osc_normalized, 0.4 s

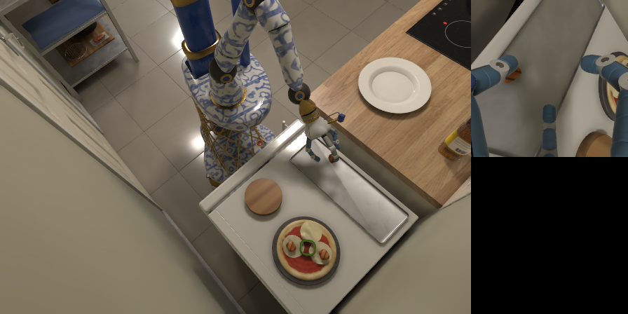R 553 171 91, 73 10 -68, 34 -91 22, 78, tips 0 -47 146, 40 23 147, -41 23 147. Base. Camera 869 -254 1135, -42 11 -90, 47 88 -11

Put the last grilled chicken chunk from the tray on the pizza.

[-0.082, 0.118, -0.152, 0.012, -0.006, 0.000, -0.10, 0.000, 0.000, 0.000, 0.000, 0.000, 0.000, 0.000, 0.000, 0.000, 0.000, 0.000, 0.000]
